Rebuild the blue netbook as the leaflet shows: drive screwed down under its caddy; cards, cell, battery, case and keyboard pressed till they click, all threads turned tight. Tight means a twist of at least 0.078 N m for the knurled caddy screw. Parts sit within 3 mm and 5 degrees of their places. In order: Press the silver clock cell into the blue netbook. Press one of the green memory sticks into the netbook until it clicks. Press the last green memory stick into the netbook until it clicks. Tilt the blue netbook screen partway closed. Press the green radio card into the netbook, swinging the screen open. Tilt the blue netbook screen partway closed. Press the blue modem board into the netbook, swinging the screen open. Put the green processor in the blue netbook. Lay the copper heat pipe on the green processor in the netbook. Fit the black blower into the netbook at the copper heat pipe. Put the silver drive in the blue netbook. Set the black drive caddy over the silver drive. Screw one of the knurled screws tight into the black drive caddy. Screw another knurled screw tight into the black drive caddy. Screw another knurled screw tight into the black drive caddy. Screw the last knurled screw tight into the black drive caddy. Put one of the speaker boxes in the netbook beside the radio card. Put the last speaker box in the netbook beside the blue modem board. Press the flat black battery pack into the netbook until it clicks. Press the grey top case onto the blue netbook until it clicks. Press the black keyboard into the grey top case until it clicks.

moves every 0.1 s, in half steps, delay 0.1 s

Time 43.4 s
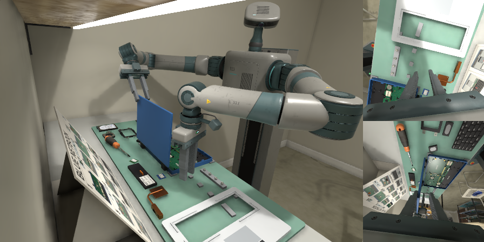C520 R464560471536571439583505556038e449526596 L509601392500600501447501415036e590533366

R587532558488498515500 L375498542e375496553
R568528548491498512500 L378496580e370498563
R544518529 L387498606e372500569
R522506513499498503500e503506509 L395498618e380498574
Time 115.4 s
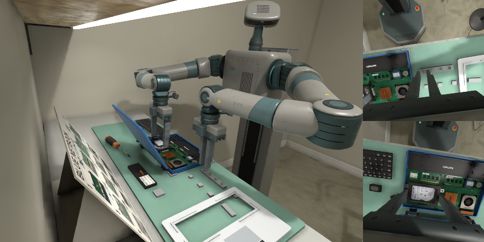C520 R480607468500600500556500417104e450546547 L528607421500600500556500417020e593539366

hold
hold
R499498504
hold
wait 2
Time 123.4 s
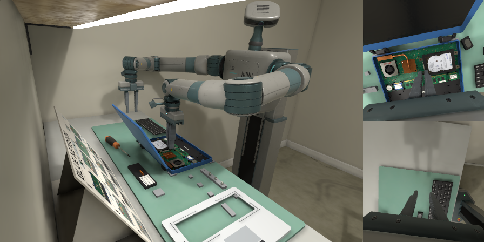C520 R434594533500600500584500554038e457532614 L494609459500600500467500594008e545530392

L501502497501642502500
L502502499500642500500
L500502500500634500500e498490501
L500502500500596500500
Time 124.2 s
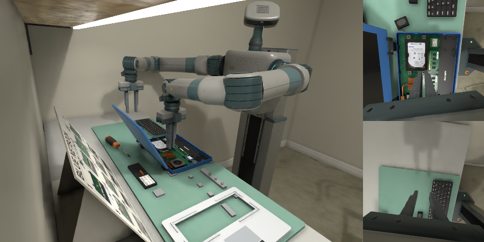C520 R434594533500600500584500554038e457533614 L494609458500600500573500568008e545528392

L502498499500500500500
hold
hold
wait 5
L502498499501492502510
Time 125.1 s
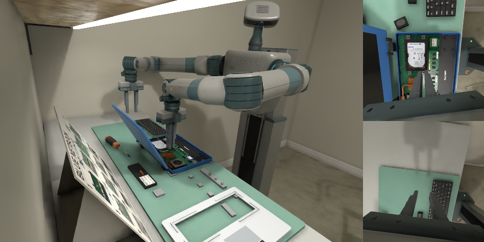C520 R433594533500600500584500554038e457533614 L494609458500600500574500568008e545528392

L502500499500454500505
L502502499500412500500
L502500499500378500500
L502498499500364500500e500506500
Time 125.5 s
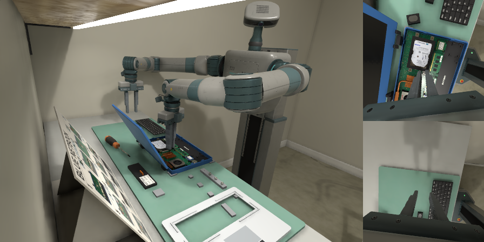C520 R433594533500600500584500554038e457533614 L494609458500600500549500587013e545528392

L504498499500360500500
L503498501500358500500
L503498501498358501500
L503500501498358501500
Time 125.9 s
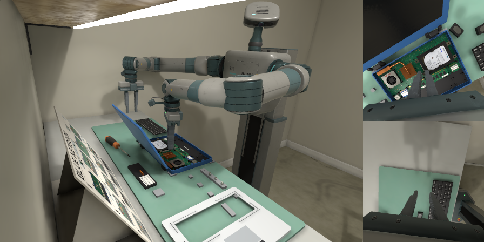C520 R433594533500600500584500554038e457533614 L494609458500600500467500594013e546530392

L502500499500358500500
L504498499500358500500e502512499
L504498499500358500500
L503498501500358500500
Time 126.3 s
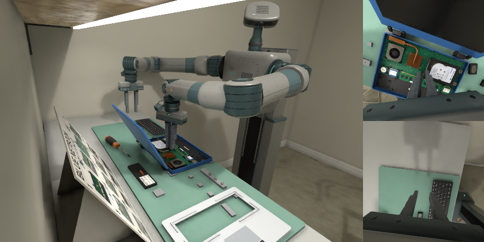C520 R433594533500600500584500554038e457533614 L494609458500600500407500537013e546532392

L503500501500358500500e499512503
L502498499500358500500
L502498499498358501500
L504498499500358500500
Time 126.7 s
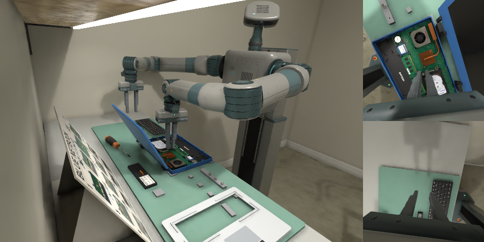C520 R433594533500600500584500554038e457533614 L494609458500600500411500455013e546534392

L502498499500358500500e499512503
L502500499500358500500
L502498499500358500500
L503498501500358500500
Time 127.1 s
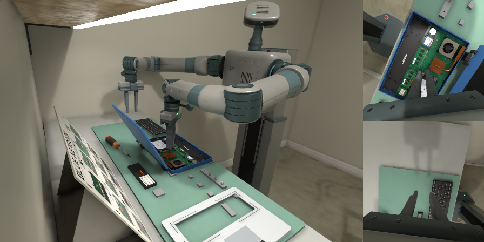C520 R433594533500600500584500554038e457533614 L493609458500600500486500401013e546537392

L504498499500358500500
L504500499500358500500e501514502
L504500499500358500500
L502498499500358500500
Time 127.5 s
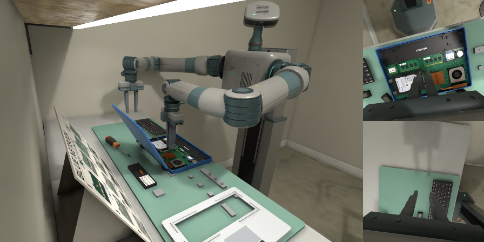C520 R433594533500600500584500554038e457533614 L494609458500600500557500418013e547539392

L503498501501362502500
L503498501501426502500
L503498501500518500487
L502498499500596500500e496486501
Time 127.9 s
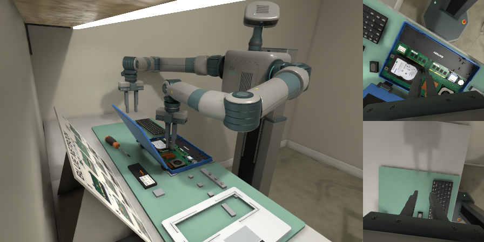C520 R433594533500600500584500554038e457533614 L494609458500600500595500469013e547542392

L502498499500630500500
L502498499500640500500
L502498499500642500500
L504498499500642500500e497480499
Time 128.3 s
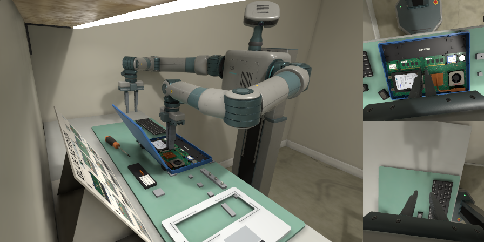C520 R433594533500600500584500554038e457532614 L494609459500600500549500413008e547540392

L504498499500642500500
L504498499500642500500
L504498499498642501500
L504498499500642500500
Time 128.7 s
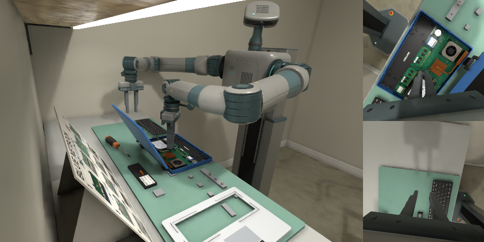C520 R433594533500600500584500554038e457533614 L494609459500600500466500406008e546537392

L504498499500642500500e496484501
L504498499500642500500
L504498499500642500500
L502498499500642500500
